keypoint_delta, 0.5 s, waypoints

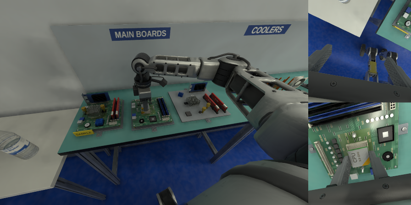R -45 355 366, 0 100 0, 19 0 -98, 39. L -446 173 120, 0 100 0, 92 0 39, 110. Base. Camera 407, 0 68 74, 100 0 0

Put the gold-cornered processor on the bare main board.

R500519502502500490497500509 L500500500 B500500500
